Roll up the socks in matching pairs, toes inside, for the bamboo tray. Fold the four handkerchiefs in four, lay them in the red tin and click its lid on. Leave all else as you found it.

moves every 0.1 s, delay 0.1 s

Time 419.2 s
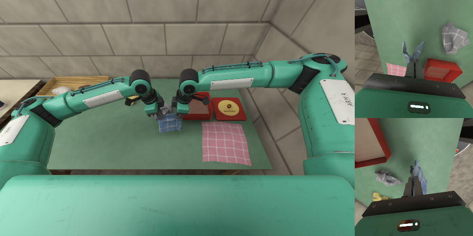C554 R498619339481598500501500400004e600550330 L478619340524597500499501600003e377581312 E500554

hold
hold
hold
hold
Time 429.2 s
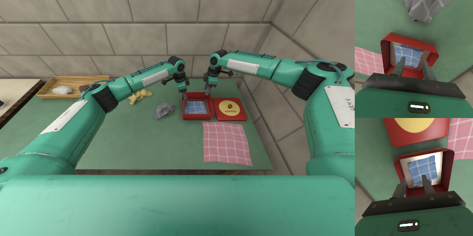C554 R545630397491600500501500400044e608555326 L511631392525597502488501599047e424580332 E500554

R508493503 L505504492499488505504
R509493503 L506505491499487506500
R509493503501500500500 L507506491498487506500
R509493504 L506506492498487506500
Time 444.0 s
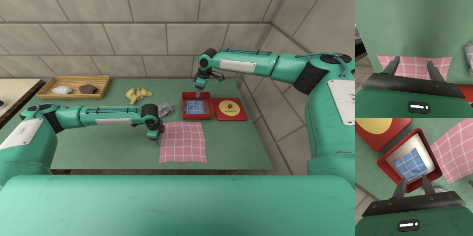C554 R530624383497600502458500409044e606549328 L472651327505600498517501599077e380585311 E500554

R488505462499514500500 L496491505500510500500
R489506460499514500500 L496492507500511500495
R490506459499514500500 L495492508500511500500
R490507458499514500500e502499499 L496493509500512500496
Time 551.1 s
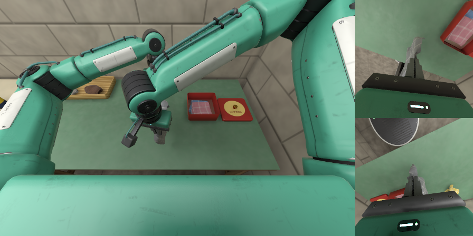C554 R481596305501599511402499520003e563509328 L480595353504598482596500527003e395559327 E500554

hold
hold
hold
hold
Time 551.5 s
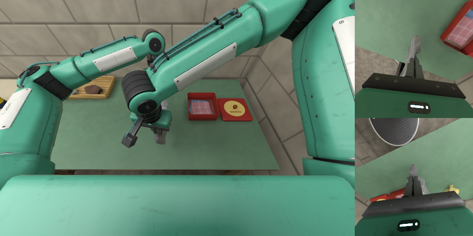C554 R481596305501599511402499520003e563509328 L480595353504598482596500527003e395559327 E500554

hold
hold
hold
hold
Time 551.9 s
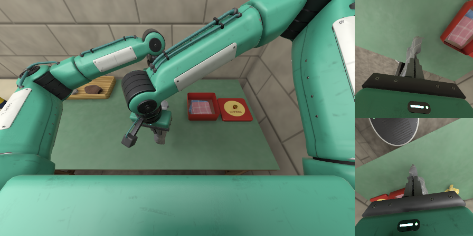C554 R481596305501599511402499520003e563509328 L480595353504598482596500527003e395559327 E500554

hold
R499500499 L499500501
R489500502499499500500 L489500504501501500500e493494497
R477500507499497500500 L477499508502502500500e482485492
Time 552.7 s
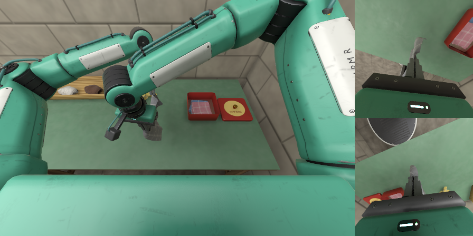C554 R467597309502600509401501515003e551512328 L467595357504599484598500521003e385555322 E500554

R467502511499496501500 L467501512502504501500
R478501508 L478500508
R491504503 L490503504501501501500
R500509500 L499508501
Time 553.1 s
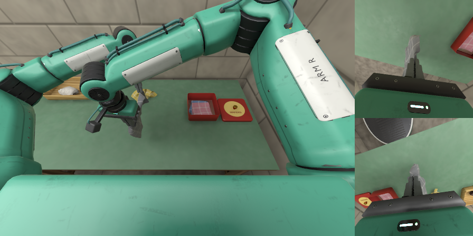C554 R453598314501600508400501510003e540517328 L452596362502599486599500516003e378556316 E500554

R505515499 L506514499501500500500
R507518499 L508518499
R508520498 L508520499
R509520498 L509520499
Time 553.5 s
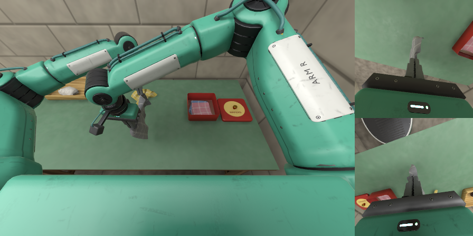C554 R453603315501600508400500510003e539520329 L453602363502599486599500515003e377559316 E500554

R512518497 L511517498e507506505
R514517496e507506502 L513515497
R516515496 L515513497
R518513496 L517512497
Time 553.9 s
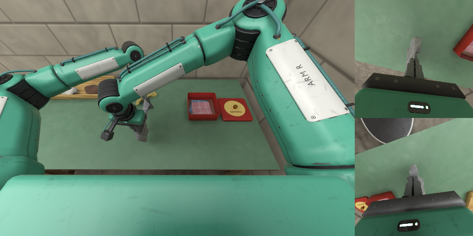C554 R457609314501600508400500510003e542522330 L456608362502599486599500516003e380560317 E500554

R520514495 L520514495
R522515495 L522513495
R524515494 L523513495
R524514494 L523513495
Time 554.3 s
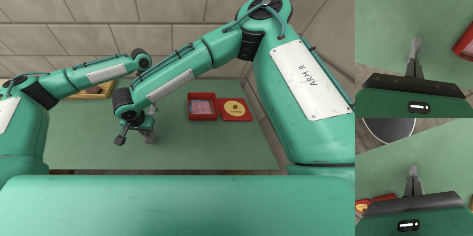C554 R465616312501600509400500510003e546523332 L464615361502599486599500515003e384564320 E500554

R525514494 L524513495
R524514494 L524513495
R524514494e514503502 L523514495
R523515494 L523515495
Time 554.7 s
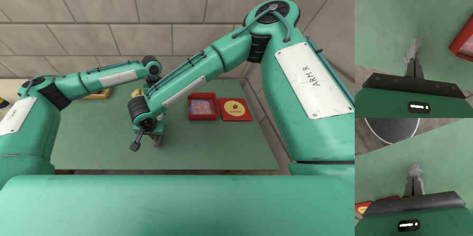C554 R474622311501600509400500510003e553526333 L474621359502599486599500516003e391568324 E500554

R523516494 L522516495
R523518494 L523517496e519507507
R524519495 L524519496
R525521495 L525520495
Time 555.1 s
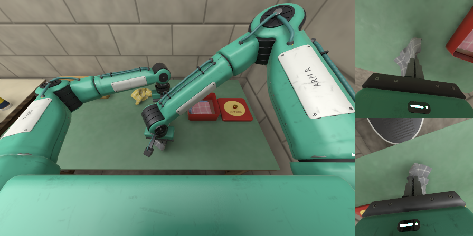C554 R484629309501600509400500510003e558528334 L483628357502599486599500516003e398571326 E500554

R526523494 L526522495e522521503
R526523494 L526522495
R527523494 L526523495
R527523494e514513501 L526522496
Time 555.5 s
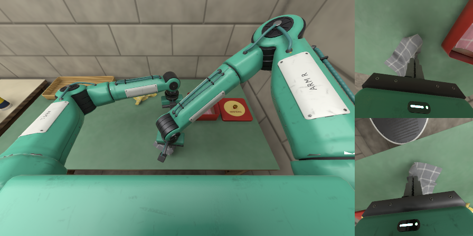C554 R494639307501600508400500510003e564533335 L494638356502599486599500516003e407578328 E500554

R526523494 L525522496
R524521494 L524521495
R523520495 L522519496
R521519496 L521518496
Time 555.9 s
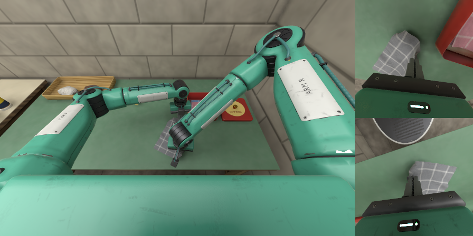C554 R505648305501600508400500510003e571539336 L504647354502599486599500516003e417584329 E500554

R518517496e519521499 L518516497
R516515496e523525498 L515514497
R513511496e523524497 L511510497
R510508497e519518497 L508507498
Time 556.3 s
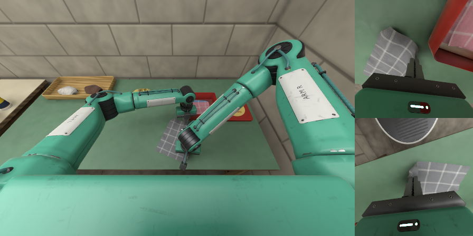C554 R512656304501600508400500510003e579547336 L512655353502599486599500516003e425588329 E500554

R505504498e511510498 L505503499
R501501499e504504499 L501500500
L499499500
hold
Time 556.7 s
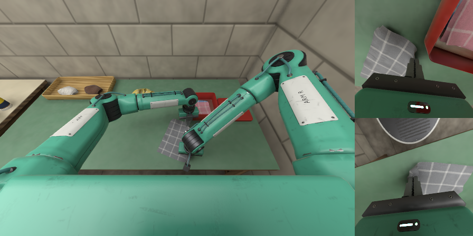C554 R515658304501600508400500510003e583552335 L514657352502599486599500516003e427589329 E500554

hold
R503503499e506506498 L503501499
R507506500500499499506e511511497 L507504499501501500507
R507504500e514513496 L507504499
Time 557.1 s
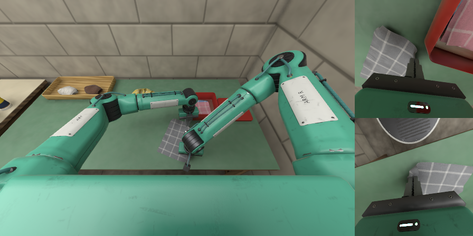C554 R516658304501600508400500510003e584553335 L515657352502599486599500516003e428589329 E500554

R505501501500500500512e514509496 L505501499500500500508
R504500499e509504497 L503499498
R503499500501500500508e507502498 L502498499500500499509
R502499500e503500499 L502499499
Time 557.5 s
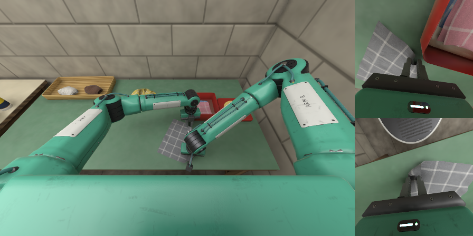C554 R518660304501600508400500509017e589557334 L517659352502599487599500515017e430590329 E500554

R501499499500500500509 L501499499500500500508
R501499499 L501499499
L500498499
R499494499 L499494500501502500500
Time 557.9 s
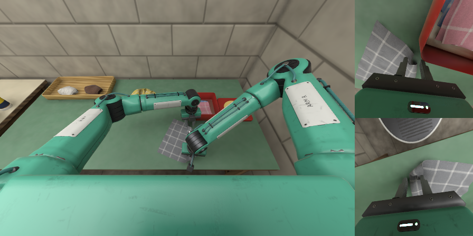C554 R519660304501600508400500509034e590557333 L518659352502599486599500515034e431590329 E500554

R497488499500501500504 L498488501501503500504
R495482499499502500500 L497482501502505500500
R494478498499502500500 L497478501502506500500
R494479498499502500500 L497479501502505500500
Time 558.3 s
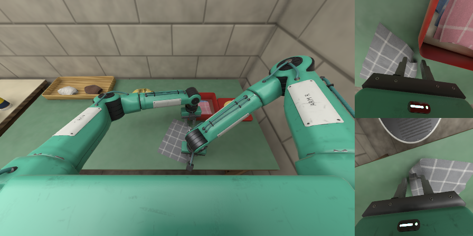C554 R518656304501600508401500510038e590554333 L518654353501599488599500511038e430588330 E500554

R495484499 L497483501501504500500
R497491499 L498490500501503500500
L499496499500501500503
hold
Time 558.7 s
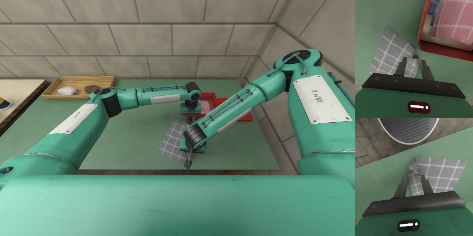C554 R516649304501600507401500512038e590550333 L517648354501599490600500504038e429584331 E500554

L500499499500500500500
L500499499
hold
R500499499
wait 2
R492501500500502500500e491501502 L495500500500502500500
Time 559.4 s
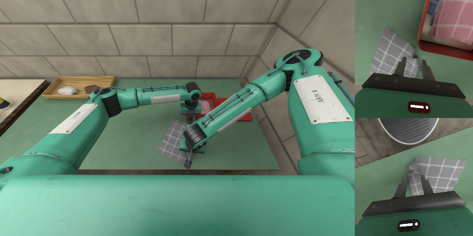C554 R516649304501600507401500512038e590550333 L517648354501599490600500504041e429584331 E500554

R483502502500503500503e483502505 L490502501501504500500e494498500
R474503504500504500500e476506506 L485503503501507500500
R468504506500505500500e472508507 L482503504501508500500
R464505506500506500500 L480505504501509500500
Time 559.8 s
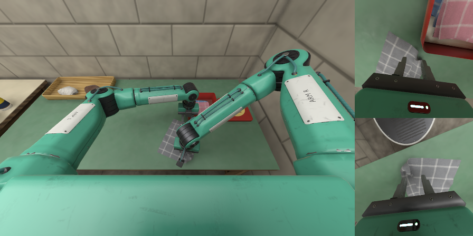C554 R509650305501600507401500517041e584551335 L513649355500600491600500497041e426583331 E500554

R462505506499507500500 L478505505501510500500
R461505506499507500500 L478505505501511500500
R462505506500506501500 L478505505501510500500
R465504506500506501500e471508501 L480504504501509500500
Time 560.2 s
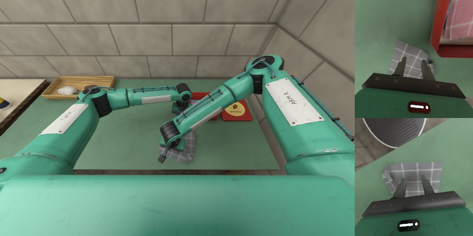C554 R493652308502600505404501526041e570556337 L504651357499600492598500482041e419583330 E500554

R469504505500505500500 L483504504501508500500
R476503504500504500500 L487503503500507500500
R483502503500503501500 L490502502500505500500
R492501501 L496500500
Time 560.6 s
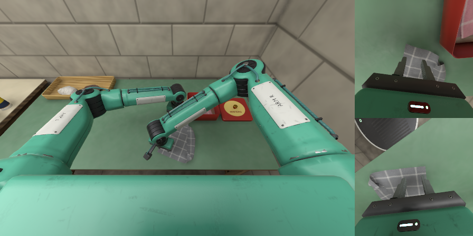C554 R481654310503600505406501533041e559559337 L497653359498600493596500471041e414583329 E500554

hold
L500499499
R500499499
R500500499 L500500499
R500504499 L502504500501501500500
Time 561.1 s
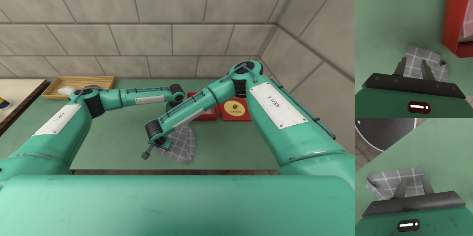C554 R479655310502600505406500534041e557560337 L496653359498600493596500470041e413583328 E500554

R501508499501501500500 L503508501501502500500
R501512499 L504512502501503500500
R500514499 L505513503501503500500
R500513499500501500500 L504513502501503500500
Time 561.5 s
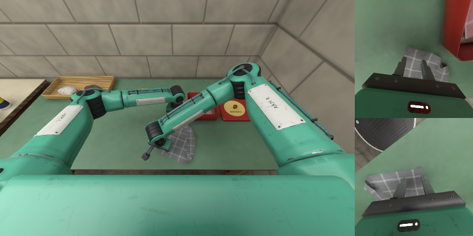C554 R479658310502600505406500534041e557563337 L497656360498600494595500468041e414584328 E500554

R500509499 L503510501501502499500
R500505499
hold
L500499500
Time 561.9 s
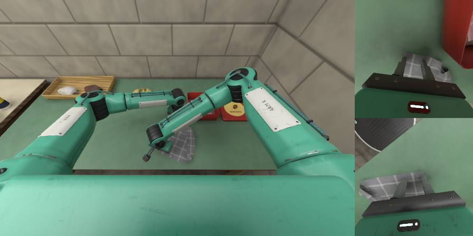C554 R479662310502600505406500535041e556566336 L498661361498600495594500465041e416586328 E500554

R501499500
hold
R501500499 L501500499
R501501499 L501502499
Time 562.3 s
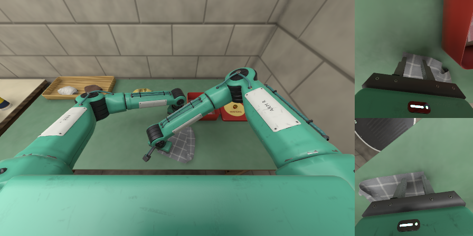C554 R479662310502600505406500535041e556566336 L498661361499600495594500465041e416586328 E500554

R500502499 L500503498
R500502499 L500503498
R500503499 L500502499
R501503499500500500496 L500503499500500500496
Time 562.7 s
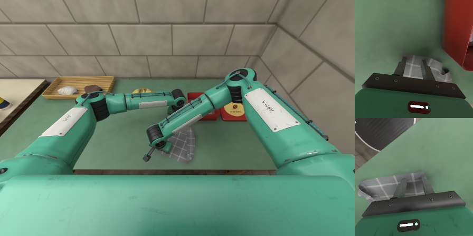C554 R479663310502600505406500535041e556567336 L498662361499600496594500465041e416587328 E500554

R501502499
R500502499500500500497
hold
R501502500500500500497 L500503499499500501495
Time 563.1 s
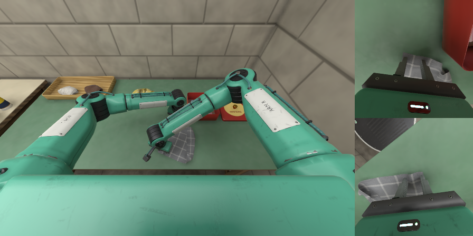C554 R479663311502600505406501535035e556567336 L498662361499600496594500465037e416587328 E500554

hold
R501502500500500500495 L500503499500500500495
L500502499
R500502499501500500497 L499502498500500500497
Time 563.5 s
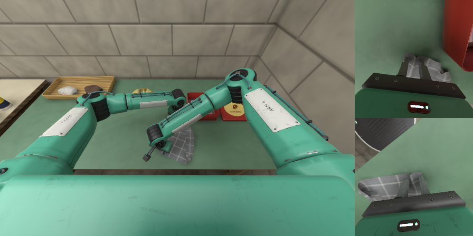C554 R479663311502600505406501535028e556567336 L498662361498600496594500465028e416587328 E500554

hold
R501502499500500500497 L500502498500500500497
L500503498
R501502499500500500495 L500503499499500501495
